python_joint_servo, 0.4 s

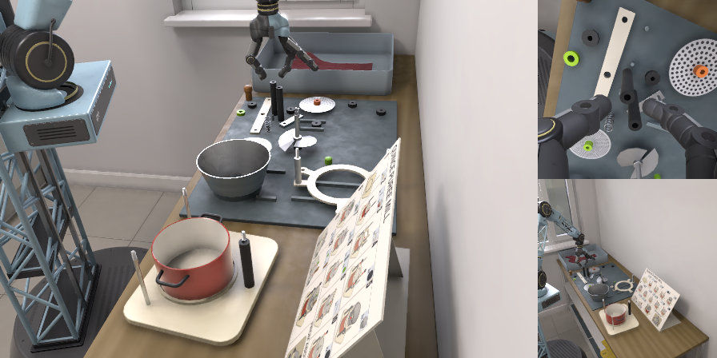R joints -36 31 -18 110 14 41 11, 636 226 154, 0 0 -100, 100 -2 0, 34, tips 0 -30 176, 30 122 160, 0 28 178, -30 124 157. Torso joints 485. Base. Camera 494 -1171 711, 6 83 -56, 99 -12 -7
arm.servo_j([-0.623, 0.546, -0.313, 1.915, 0.241, 0.714, 0.188])
arm.gripper.move(0.034)
arm.move_thumb(0.000, -0.030, 0.176)
arm.move_index(0.030, 0.122, 0.160)
arm.move_middle(0.000, 0.028, 0.178)
arm.move_ring(-0.030, 0.124, 0.157)
torso.move(0.485)
base.move(0.000, 0.000, 0.000)

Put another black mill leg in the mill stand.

arm.servo_j([-0.614, 0.566, -0.304, 1.917, 0.250, 0.692, 0.180])
arm.gripper.move(0.035)
arm.move_thumb(0.000, -0.031, 0.176)
arm.move_index(0.030, 0.125, 0.156)
